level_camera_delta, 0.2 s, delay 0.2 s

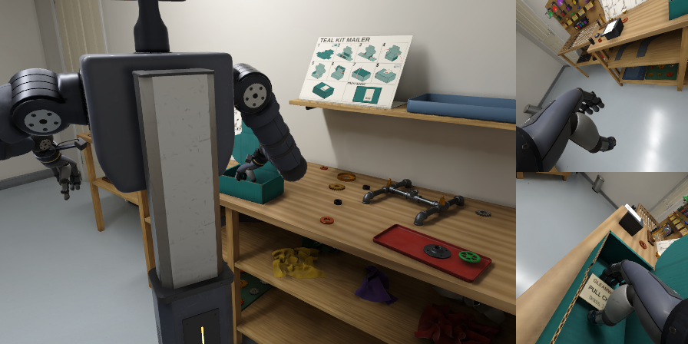R -57 580 1445, 0 100 0, -81 0 59, 66, tips 15 5 124, 21 86 125, 4 87 125, -13 88 122, -27 88 109. L -589 428 1066, 1 100 0, 11 0 -99, 61, tips 15 -9 125, 21 -85 125, 4 -85 125, -13 -86 122, -27 -88 109. Base. Camera 1381, 0 33 94, 100 1 0

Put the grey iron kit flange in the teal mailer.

R501495499500500500501t500500500i500501500m500501500r500501500l500500500 L500500500500500500501t500501500i500500500m500500500r500500500l500501500 B500500500
